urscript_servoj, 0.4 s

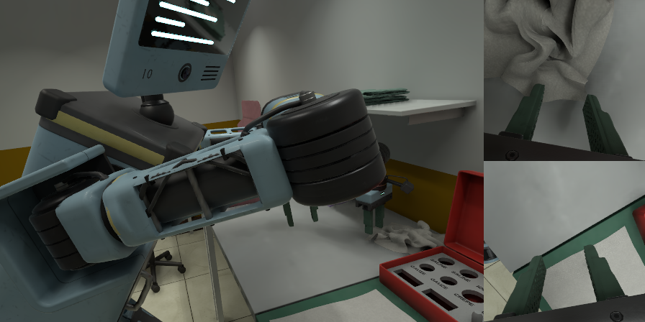R joints 138 21 -94 116 98 -82 6, 417 -24 174, 13 6 -99, 99 -3 13, 43. L joints 120 16 -101 55 95 -80 -17, 659 156 38, 1 1 -100, -82 -57 -1, 43. Torso joints 355. Base. Camera 295 -644 466, 0 97 -24, 99 -3 -10
servoj([2.4062, 0.3721, -1.6456, 2.0247, 1.7056, -1.4278, 0.0980]) # right
rq_move(156) # right
servoj([2.0884, 0.2877, -1.7585, 0.9590, 1.6583, -1.4025, -0.2938]) # left
rq_move(155) # left
set_torso([0.355])
set_base([0.000, 0.000, 0.0000])

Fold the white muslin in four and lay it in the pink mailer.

servoj([2.0472, 0.2806, -1.7596, 0.9316, 1.6386, -1.3729, -0.2710]) # left
rq_move(162) # left
